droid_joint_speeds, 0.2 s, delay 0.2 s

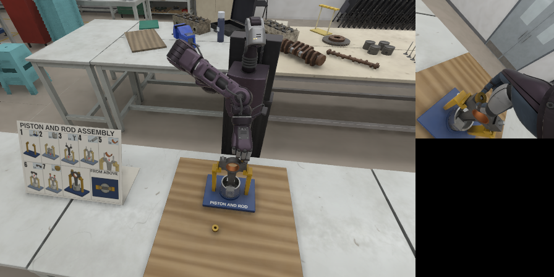R joints 135 13 -116 104 95 -54 73, 476 71 230, -1 0 -100, 95 31 -1, 9, tips 11 23 104, 14 54 106, 6 37 56, -8 34 51, -18 33 46. Torso joints 558. Base. Camera 998 111 789, -70 -23 -68, -30 95 0

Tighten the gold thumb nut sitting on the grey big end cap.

[0.01, -0.14, -0.01, -0.13, 0.12, -0.25, 0.33, 1.00, -0.015, -0.044, 0.010, -0.002, 0.042, 0.014, 0.000, 0.000, 0.012, 0.000, 0.000, 0.000, 0.000, 0.000, 0.000, 0.000, 0.000, 0.000, 0.00]
